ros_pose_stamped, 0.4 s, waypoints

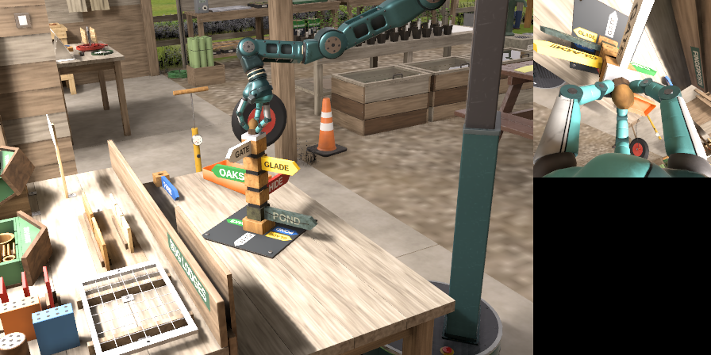R 571 307 379, 21 -1 -98, 91 -36 20, 28, tips 0 -22 151, 18 10 151, -21 12 151. Base. Camera -121 1880 892, 36 -86 -38, -93 -37 -5
pose: {position: {x: 0.5709, y: 0.3066, z: 0.3793}, orientation: {x: 0.820, y: 0.562, z: 0.086, w: 0.065}}
gripper: {position: 0.0279}
thumb: {thumb_x: 0.0000, thumb_y: -0.0222, thumb_z: 0.1513}
index: {index_x: 0.0180, index_y: 0.0104, index_z: 0.1508}
middle: {middle_x: -0.0206, middle_y: 0.0119, middle_z: 0.1511}
base: {forward: 0.0000, left: 0.0000, turn_left: 0.000}

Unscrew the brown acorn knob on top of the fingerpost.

pose: {position: {x: 0.5718, y: 0.3046, z: 0.3789}, orientation: {x: 0.873, y: 0.474, z: 0.083, w: 0.075}}
gripper: {position: 0.0328}
thumb: {thumb_x: 0.0000, thumb_y: -0.0253, thumb_z: 0.1509}
index: {index_x: 0.0208, index_y: 0.0114, index_z: 0.1507}
middle: {middle_x: -0.0220, middle_y: 0.0131, middle_z: 0.1514}
